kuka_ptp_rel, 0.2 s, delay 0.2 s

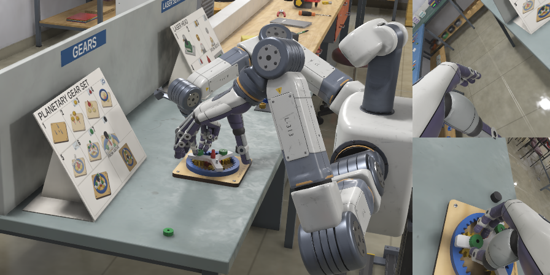R joints 116 22 -123 89 -74 106 -15, 533 -203 59, 0 0 -100, -33 -94 0, 23, tips 14 27 124, 23 65 125, 6 65 125, -10 42 57, -22 41 52. L joints 153 87 -88 107 100 -116 23, 322 458 339, 0 0 -100, -100 0 0, 96, tips 15 12 123, 21 -106 124, 4 -106 125, -13 -107 122, -28 -104 102. Torso joints 574. Camera 42 1581 828, 24 -90 -37, -96 -27 5

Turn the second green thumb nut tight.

R: PTP_REL {A1 2.16, A2 6.21, A3 -0.08, A4 9.83, A5 -12.01, A6 -8.50, A7 -16.98}
R: GRIP(24.2)
R: SET_middle({middle_x 0.0, middle_y 1.9, middle_z 0.0})
R: SET_ring({ring_x 0.1, ring_y -2.1, ring_z 3.9})
R: SET_little({little_x -0.3, little_y 0.1, little_z 3.0})
L: PTP_REL {A1 0.03, A2 0.08, A3 0.02, A4 -0.01, A5 -0.01, A6 -0.03, A7 -0.07}
